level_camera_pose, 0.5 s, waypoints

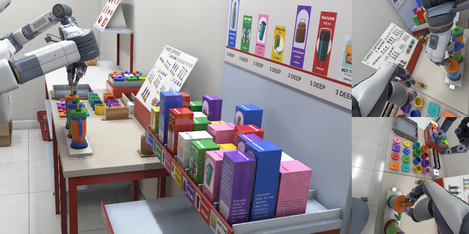R -434 403 1741, -5 95 -31, 19 32 93, 6, tips 15 36 124, 24 58 126, 6 58 125, -10 43 56, -22 42 51. L -433 311 1908, 0 100 -1, -93 0 37, 15, tips 15 -32 124, 24 -62 125, 6 -62 125, -10 -40 66, -22 -39 60. Base. Camera 1471, 1 29 96, 100 -5 0
R392601685495595469519532593006t500500500i500500500m500500500r500500500l500500500 L392578727500600499407500537015t500500500i500500500m500500500r500500500l500500500 B500500500

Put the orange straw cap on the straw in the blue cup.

R391603684500600499520501598000t501516494i498491496m500492496 Lr500500499
